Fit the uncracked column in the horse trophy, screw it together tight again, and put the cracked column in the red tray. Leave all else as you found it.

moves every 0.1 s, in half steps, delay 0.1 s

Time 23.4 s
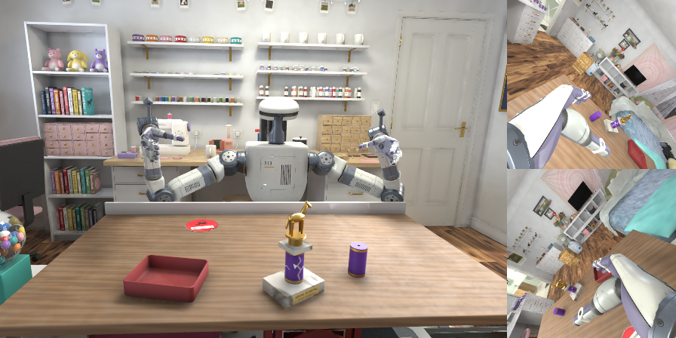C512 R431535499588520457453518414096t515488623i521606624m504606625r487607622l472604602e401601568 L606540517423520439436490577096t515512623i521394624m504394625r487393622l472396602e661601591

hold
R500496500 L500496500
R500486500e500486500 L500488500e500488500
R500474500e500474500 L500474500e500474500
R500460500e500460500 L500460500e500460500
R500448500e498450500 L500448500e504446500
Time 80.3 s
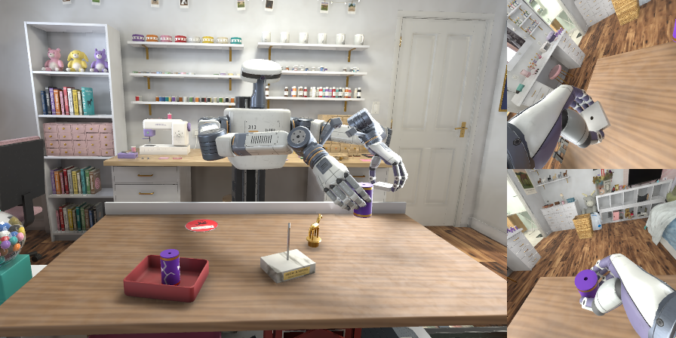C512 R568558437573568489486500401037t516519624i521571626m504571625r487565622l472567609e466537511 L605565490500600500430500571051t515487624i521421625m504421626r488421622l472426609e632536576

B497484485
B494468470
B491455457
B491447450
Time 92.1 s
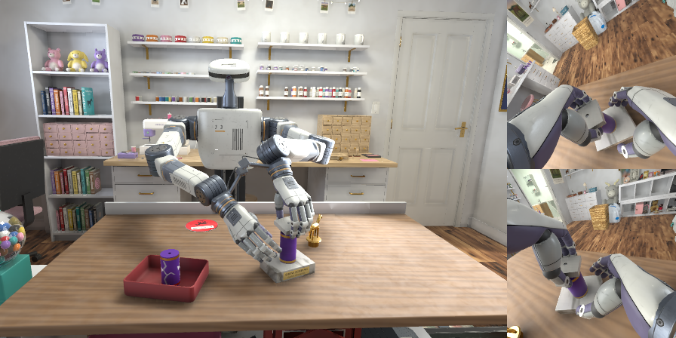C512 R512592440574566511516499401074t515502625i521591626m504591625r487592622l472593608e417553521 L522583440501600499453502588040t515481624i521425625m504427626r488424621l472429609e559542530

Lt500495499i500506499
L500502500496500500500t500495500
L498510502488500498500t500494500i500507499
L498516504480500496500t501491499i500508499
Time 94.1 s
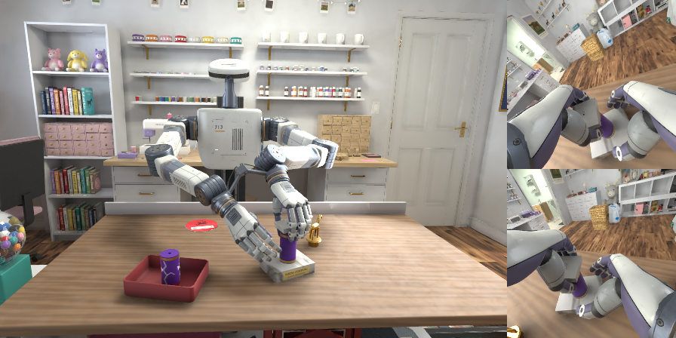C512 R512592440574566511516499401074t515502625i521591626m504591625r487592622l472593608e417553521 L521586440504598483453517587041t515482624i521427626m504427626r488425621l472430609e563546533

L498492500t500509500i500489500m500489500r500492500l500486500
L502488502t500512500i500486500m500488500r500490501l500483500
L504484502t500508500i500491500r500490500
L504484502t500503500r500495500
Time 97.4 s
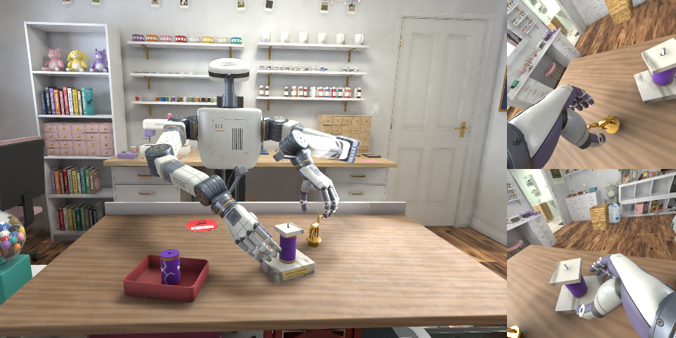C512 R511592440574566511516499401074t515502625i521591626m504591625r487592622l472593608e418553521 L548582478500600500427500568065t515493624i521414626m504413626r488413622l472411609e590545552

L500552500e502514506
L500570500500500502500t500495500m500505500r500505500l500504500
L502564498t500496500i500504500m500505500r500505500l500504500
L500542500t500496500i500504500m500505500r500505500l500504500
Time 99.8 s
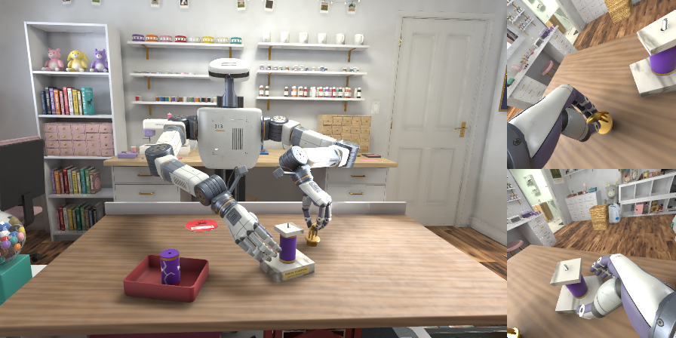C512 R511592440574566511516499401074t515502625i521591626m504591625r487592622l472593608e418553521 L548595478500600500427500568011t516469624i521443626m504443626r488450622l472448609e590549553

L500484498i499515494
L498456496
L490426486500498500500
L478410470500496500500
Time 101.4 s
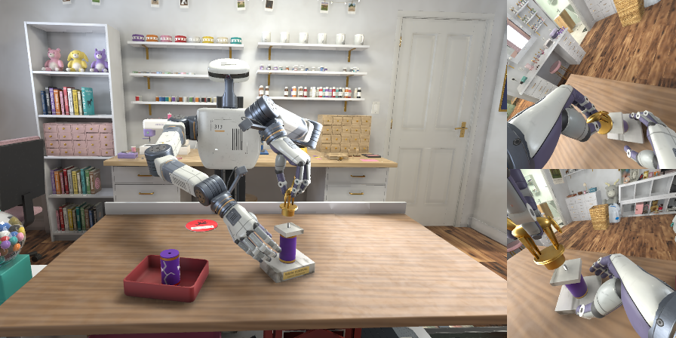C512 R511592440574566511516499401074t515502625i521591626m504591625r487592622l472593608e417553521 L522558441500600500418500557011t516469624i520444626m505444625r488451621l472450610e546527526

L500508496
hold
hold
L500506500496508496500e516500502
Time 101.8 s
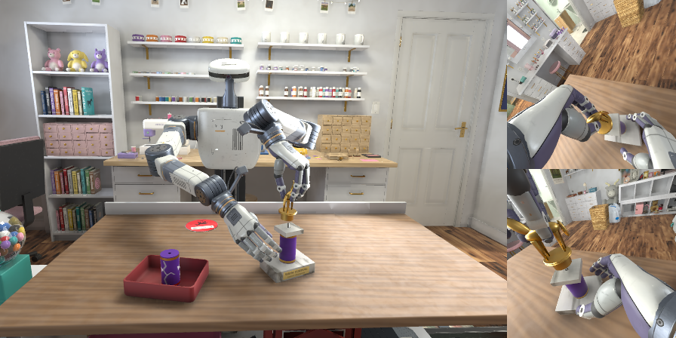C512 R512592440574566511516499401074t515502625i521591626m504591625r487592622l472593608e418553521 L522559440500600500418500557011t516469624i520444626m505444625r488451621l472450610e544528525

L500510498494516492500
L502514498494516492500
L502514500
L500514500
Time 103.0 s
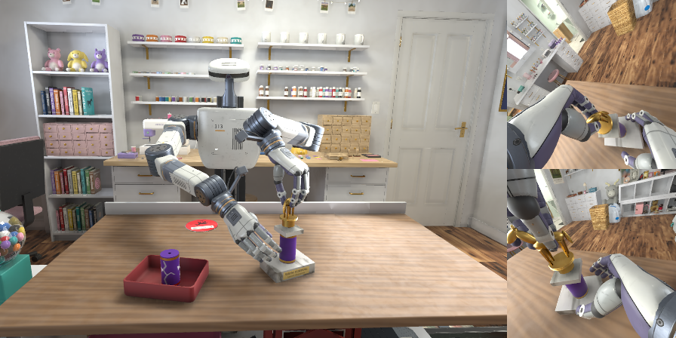C512 R512592440574566511516499401074t515502625i521591626m504591625r487592622l472593608e418553521 L522563440504600496423506564011t515469624i520444626m504444626r488451622l472450610e548531526

L500508500500510500500
L500504500500522500500
L498504502500532500500
L498504502500540502500
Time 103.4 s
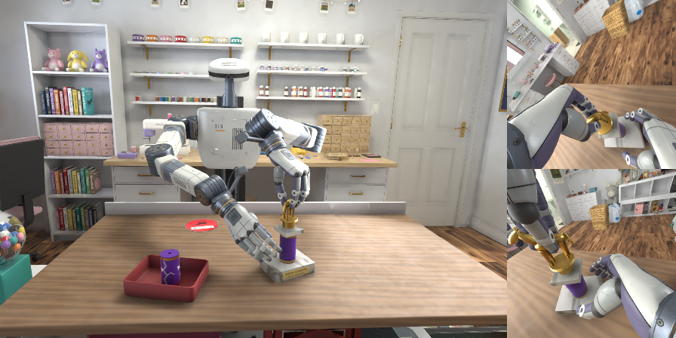C512 R512592440574566511516499401074t515502625i521591626m504591625r487592622l472593608e418553521 L522564440504600496429506570010t516469624i520444626m504444626r488451621l472450610e550531527

L498504500500544502500
L498502500500544500500
L498502500500544500500e542502516
L498504502500544500500
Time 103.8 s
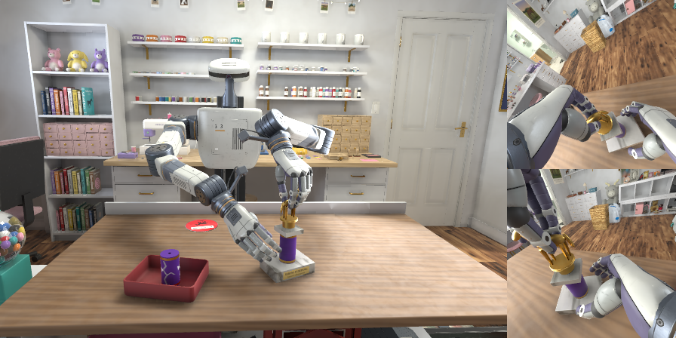C512 R512592440574566511516499401074t515502625i521591626m504591625r487592622l472593608e418553521 L522564440502600495451506587010t516469624i520444626m504444626r488451621l472450610e558533529

L498502502500540500500
L498502500500532500500
L498502500500518502500
L500502500500508502500
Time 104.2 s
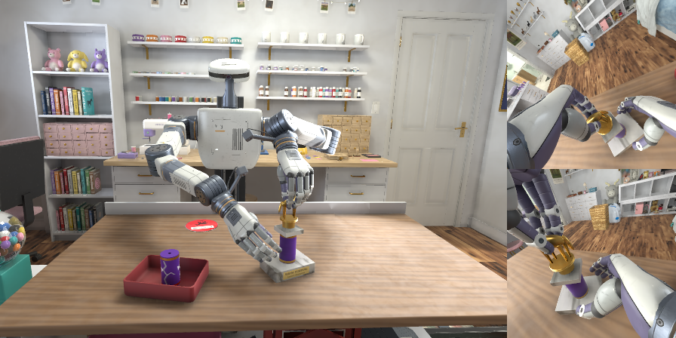C512 R512592440574566511516499401074t515502625i521591626m504591625r487592622l472593608e417553521 L522564440501600494473506596010t516469624i520444626m504444626r488451621l472450610e564534532

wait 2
Lt500486496i500511496m500505498
Lt500495499i500504499m500502499
Lt500501500i500499500m500499500r500499500l500499500
Lt500503500i499497500m500497500r500496500l500496500
Lt500505500i499495500m500495500r500494500l500495500
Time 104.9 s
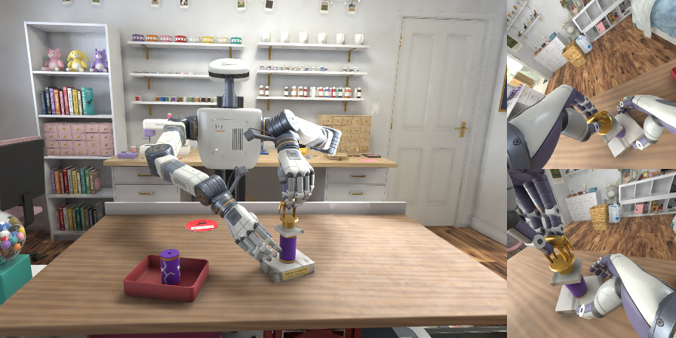C512 R512592440574566511516499401074t515502625i521591626m504591625r487592622l472593608e417553521 L522564440500600494475506597013t516471624i520442627m504443626r488451621l472449610e565534532

Lt500511500i500486499m500488499r500482500l500480500
L500498500t500506500i501488499m500488499l500483500
Lt500501500i501493499m500492499
Lm500497500r500494500l501495499
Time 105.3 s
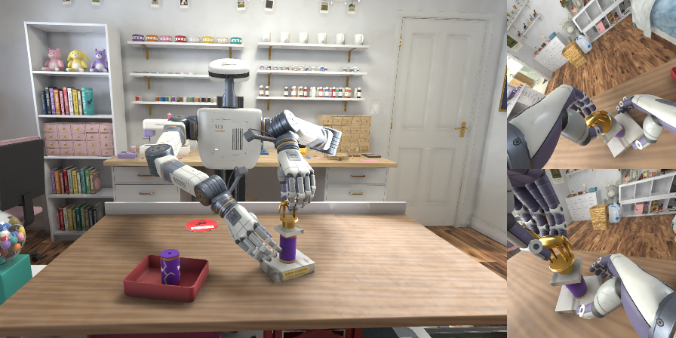C512 R512592440574566511516499401074t515502625i521591626m504591625r487592622l472593608e417553521 L522564440500600494475506597033t515479624i520430625m504432625r488434621l472431610e565534532

L500498500i500501500
hold
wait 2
R518510504502500500500 L506494502494500500500t499506500i500494500m500494500r500494500l500493500
R536522508 L510488506488500500500t499518500i500482500m500484500r500483500l500482500
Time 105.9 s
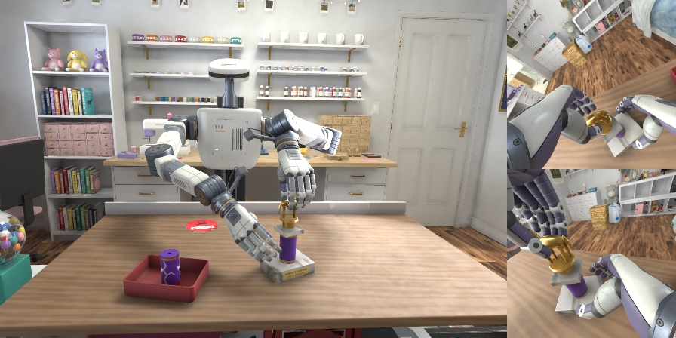C512 R512592440574566511516499401074t515502625i521591626m504591625r487592622l472593608e417553521 L522564440500600494474506597031t516476624i521430625m504430625r488430621l473429609e565534532

R538534508 L516482508482500502500t500520500i500480500m500480500r500483501l500480499
R520536504 L520480506478500502500t500515500r500485500
R504534500 L518480504480500502500
R500528500 L514484502482500502500m500498500
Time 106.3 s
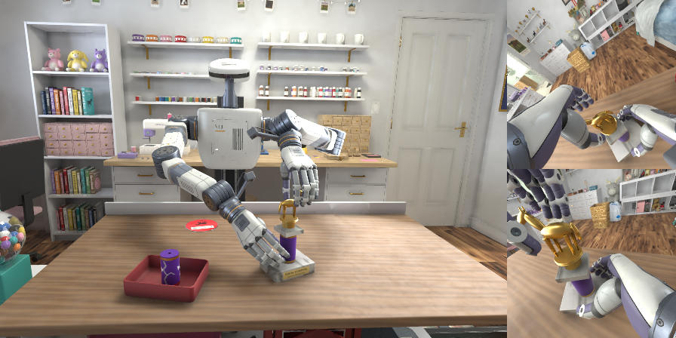C512 R517597441574566512516500401074t515502625i521591626m504591625r487592621l472593608e424555522 L525561441500599484474516595069t515495625i521411626m504411625r487413622l472408608e571535535

R500528502 L522492494490494504500
L536502478496488504500
Rr497502501 L542504452500488504500
R502522502 L538504430
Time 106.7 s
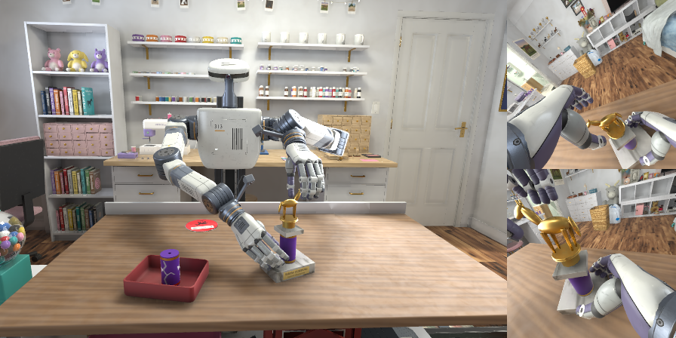C512 R517598441574566510515498401074t515502625i521591626m504591625r491591621l472593608e424557522 L529558440499597475471523593073t515497625i521410625m504410625r487409622l473407608e574536537

Rr495503501 L511502416
L477502418e422480459
Rr494503502 L438502442t501497500
Rr495504502 L422502473t502497500
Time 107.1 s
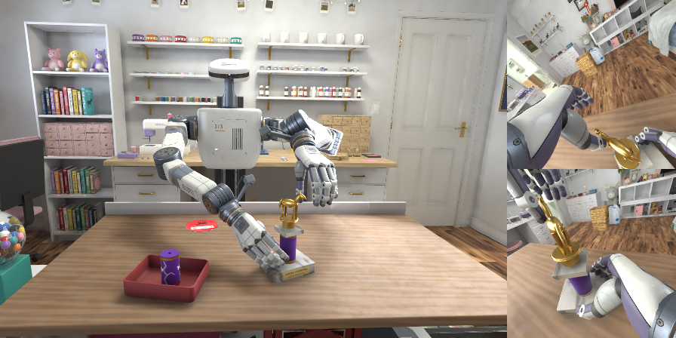C512 R517598441574566509515497401074t515502625i521591626m504591625r491590621l472593608e424556522 L531558427498597476468522592075t513499624i521410625m504409625r487409622l473407608e565535532

Rr494504502 L428504519t503497500
Rr494505501 L450504552t503498500
L488506572t503500500
Rr493506501 L526506572t502501500e572510532
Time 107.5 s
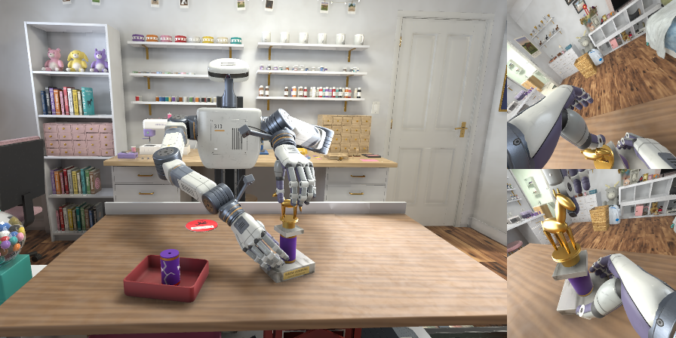C512 R517598441574566509515497401074t515502625i521591626m504591625r491590622l472593608e424556522 L518558429499597475468523592070t515495624i521410625m504409625r487409622l473407608e559534530

Rr493506501 L562506548502500500500e576504539
Rr492506501 L580506521t499502500e564498534
Rr492506500 L580508477
Rr491506500 L564506442t498502500
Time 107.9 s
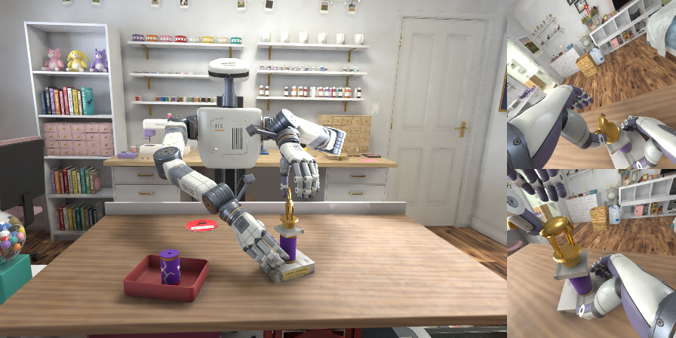C512 R517598441574566509515497401074t515502625i521591626m504592625r490591622l472593608e424556522 L526558439499597475468523592071t518495624i521410625m504409625r487409622l473407608e572535536

Rr491506500 L529506418t497501500
L491504414
Rr491506501 L448504432t499498500
L426506459
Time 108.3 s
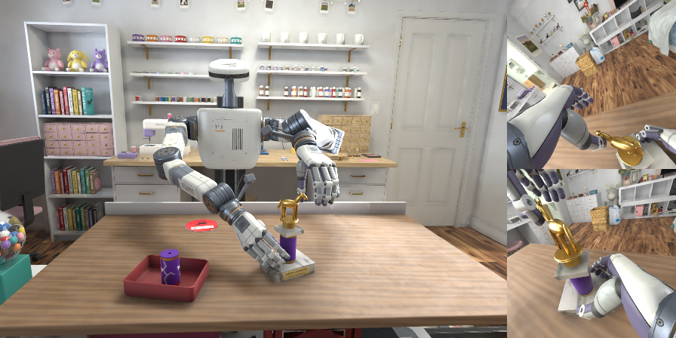C512 R517598441574566509515497401074t515502625i521591626m504591625r488591621l472593608e424556522 L533558428499597476468522592075t514499624i521410625m504409625r487409622l473407608e566534533

Rr491507500 L422506501t502497500
L434506536e502502502
L466508564t503499500e542502516
L501510574t504501501e566506528
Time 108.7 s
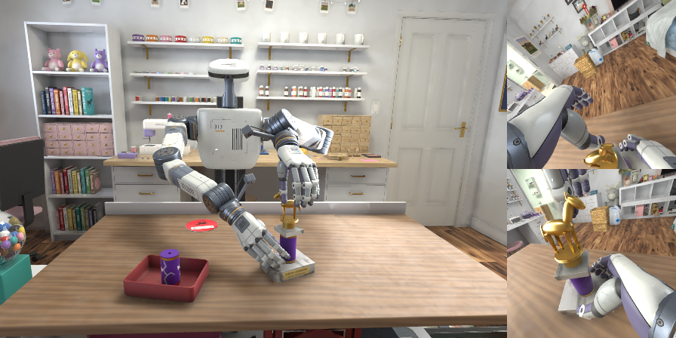C512 R517597441574566509515497401074t515502625i521591626m504591625r487591621l472593608e424556522 L519558427499597476469523592071t513495624i521410625m504409625r487409622l473407608e558534529

Rr492507500 L546508562
L572506536t501502500
Rr492507501 L584506497t499502500
Rr492508501 L574506459
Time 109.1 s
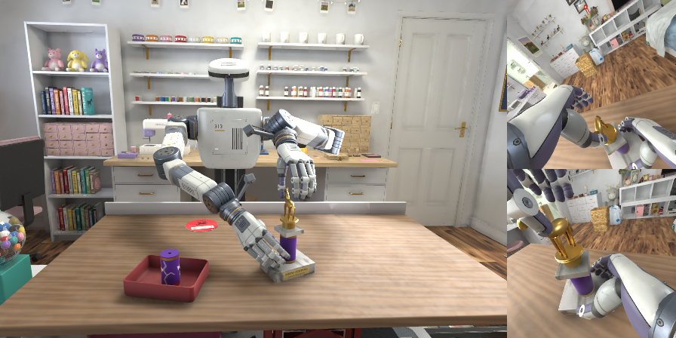C512 R517597442574566509515497401074t515502625i521591626m504591625r487591621l472593608e424556522 L524558439499597475468523592071t518495625i521410625m504409625r487409622l473407608e571535535

L547506426t498501500
L513508412t497500500
Rr492508500 L469508422t498498500
L438506444
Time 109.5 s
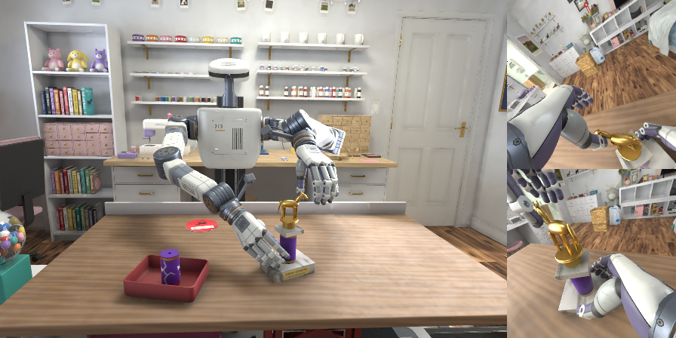C512 R517597442574566509515497401074t515502625i521591626m504591625r487591622l472593608e424556522 L533558430499597476468522592075t515499625i521410625m504409625r487409622l473407608e568535534

L422504481t501497500e448492480
L422504517e480496492
Rr492509499 L448506552e524504510
L479508572t503500500e554508522
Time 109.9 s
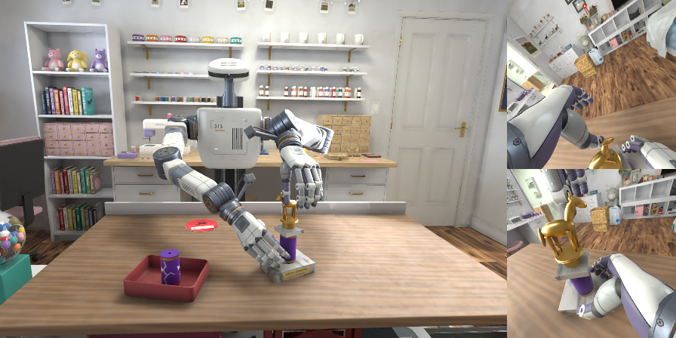C512 R517597441574566509515497401074t515502625i521591626m504591625r487591622l472593608e424556522 L521558426499597476469523592071t512495624i521410625m504409625r487409622l473407608e558533529

L528510568t502501499
L560510552t501501499
L580506513t500502499
L582506479
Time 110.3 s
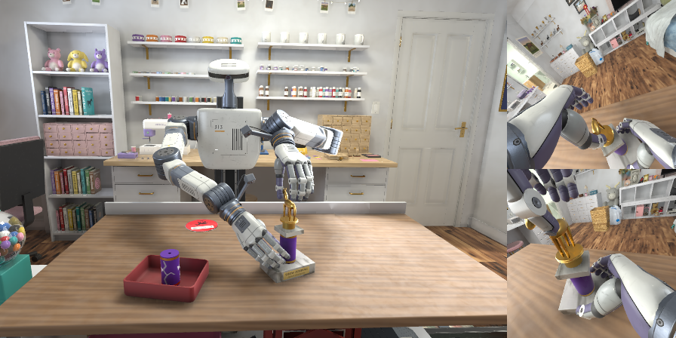C512 R517597442574566509515497401074t515502625i521591626m504591625r487592621l472593608e424557522 L522558439499597475468523592071t516495624i521410625m504409625r487409622l473407608e569535534

L560506440t499502500
L531506420
L487506414t498500501
L452506428t499499501
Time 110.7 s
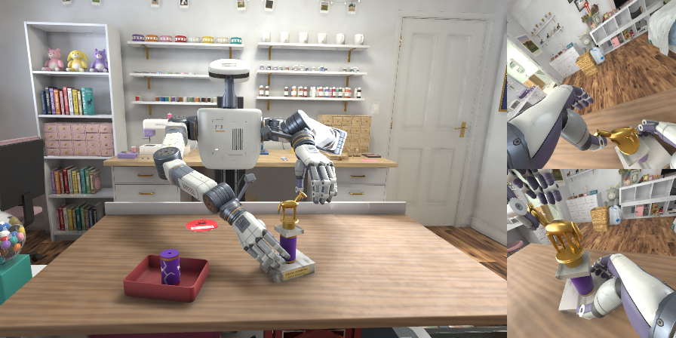C512 R517597442574566509515497401074t515502625i521591626m504591625r487592621l472593608e424556522 L534558432499597476468522592074t516498624i521410625m504409625r487409622l473407608e570535535

Rr493509500 L426506461t500498501e432488472
L420506497t501497501e460492484
L436506538t503497500e506498502
L462508564
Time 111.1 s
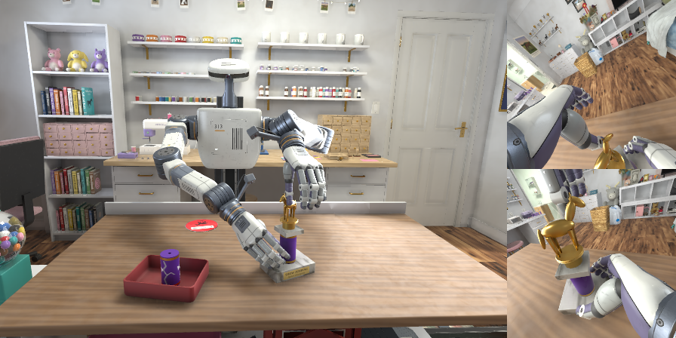C512 R517598442574566509515497401074t515502625i521591626m504591625r487592621l472593608e424556522 L522558425499597476469522592072t513497625i521410625m504409625r487409622l473407608e558533529

Rr492509501 L503508572
L542508562t502502500
L574508533
Rr492509500 L584508503t499503500
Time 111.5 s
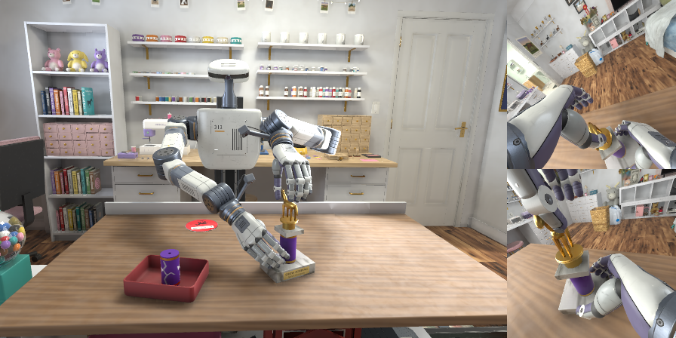C512 R517597442574566509515497401074t515502625i521591626m504591625r488592622l472593608e424556522 L520558438499597475468523592070t517494625i521410625m504409625r487409622l473407608e567535533

L568506474502494502500
L540508466504488504500t497501499
Rr492509499 L506512476510488502500
L482516492516494500500
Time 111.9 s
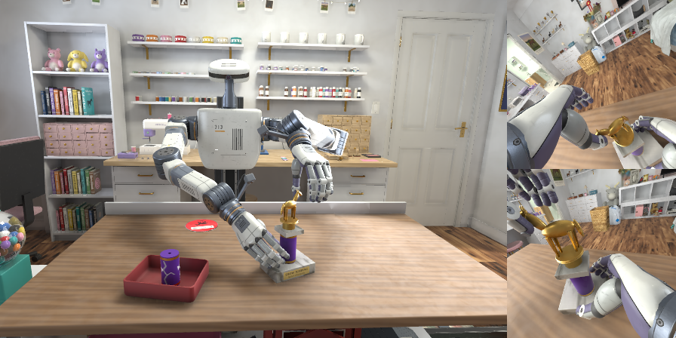C512 R517597442574566509515497401074t515502625i521591626m504591625r488592622l472593608e424556522 L532559437499597476465522591074t516498624i521410625m504409625r487409622l473407608e573536536

L464522506524498500500t499498500
L458524512528500500500
L458524514528500498500t500499501
L464522510524500498500e464488486
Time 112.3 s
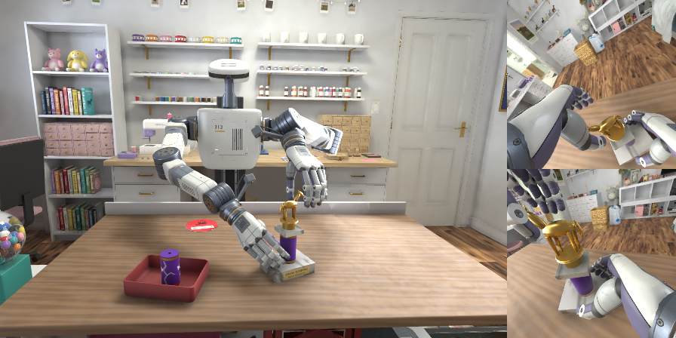C512 R517598442574566509515497401074t515502625i521591626m504591625r488592622l472593608e424556522 L527561439499599489462510592073t514497624i521410625m504409625r487409622l473407608e566535533

L478516504e476486488
Le490494496
L502508494502500500500
hold
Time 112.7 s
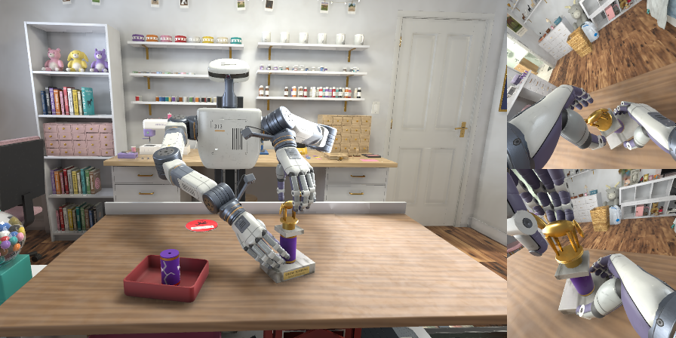C512 R517598442574566509515497401074t515502625i521591626m504591625r488592621l472593608e424556522 L522564441500600499462501592072t514497625i521410625m504409625r487409622l473407608e561533530

L502508494
L502508492502496500500t501497500i500505500m500505500r500505500l500504501
Rr491509500 L504510490502488500500
L504514488502482500500t500497500i500505500m500505500r500505500l500505501
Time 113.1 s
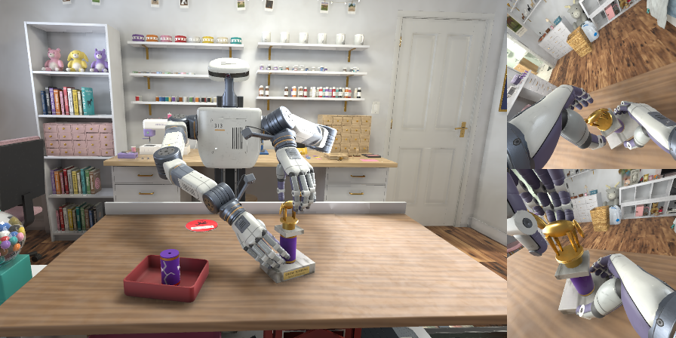C512 R517598442574566509515497401074t515502625i521591626m504591625r488592621l472593608e424556522 L522564441500600500462500592071t515496625i521410625m504410625r487410622l473408608e561533530

L504514488502480500500t500497500i500505500m500505500r500505500l500506500
L504514490502484500500t500497500i500505500m500505500r500505500
Lt500497500i500505500m500505500r500505500l500504500
Lt500496500i500505500m500505500r500505500l500505500
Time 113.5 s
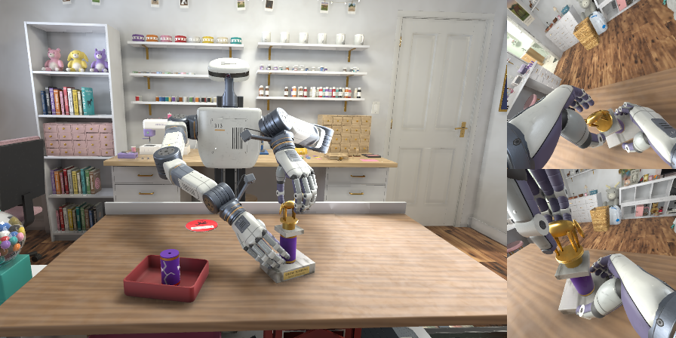C512 R517598442574566509515497401074t515502625i521591626m504591625r488592621l473593608e424556522 L523565440500600501451499587060t515492625i521417625m504417625r488417622l473416609e557533529

Li500505500m500505500r500505500l500505500
L502506492500500500500t500496500i500505500m500505500r500505500l500505500
Lt500496500i500505500m500505500r500505500l500505500
Lt500496500i500505500m500505500r500505500l500505500
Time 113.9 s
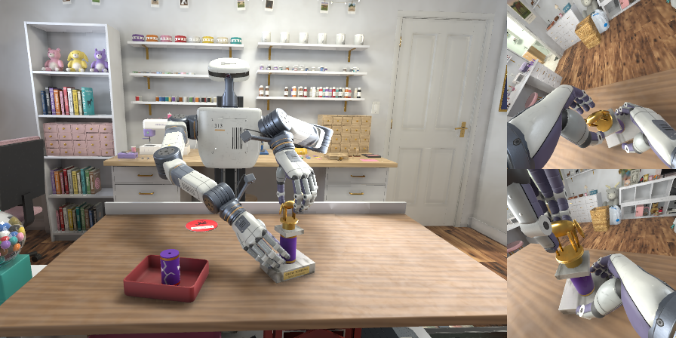C512 R517598442574566509515497401074t515502625i521591626m504591625r487592621l473593608e424556522 L523565440500600501450500587050t515489625i521423625m504423626r488423622l473422609e557533529

Lt500495500i500505500m500505500r500505500l500505500
Lt500495500i500505500m500505500r500505500l500505500
Lt500495500i500505500m500505500r500505500l500505500
Lt500494500i500505500m500505500r500505500l500505500
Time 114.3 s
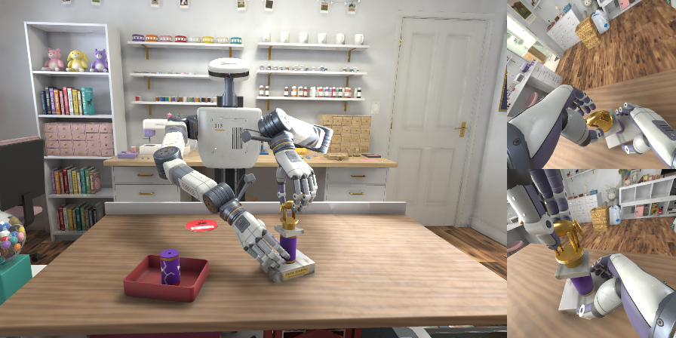C512 R517598442574566509515497401074t515502625i521591626m504591625r487592621l472593608e424556522 L523565440500600500450500587039t515483625i521429625m504429626r488429622l473428609e557533529

Lt500494500i500505500m500505500r500505500l500505500
Lt500494500i500505500m500505500r500505500l500505500
Lt500494500i500505500m500506500r500505500l500505500
Lt500494500i500505500m500506500r500505500l500505500
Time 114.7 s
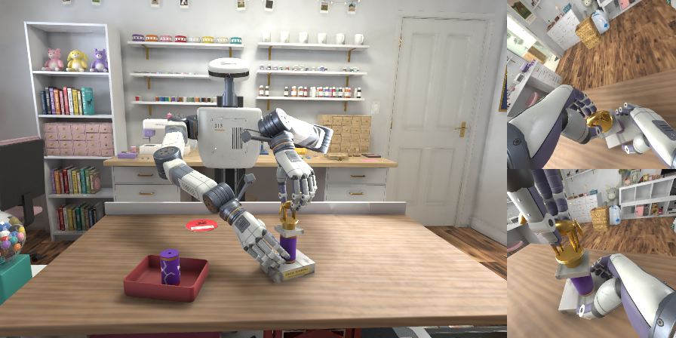C512 R517598442574566509515497401074t515502625i521591626m504591625r487592621l473593608e424556522 L523565440500600500450500587026t515477625i521436626m504435626r488435622l472434609e557533529

Lt500494500i500506500m500506500r500505500l500505500
Lt500494500i500506500m500501500r500505500l500505500
Lt500494500i500506500m500500499r500506500l500505500
Lt500494498i500504498m500504498r500506500l500505500
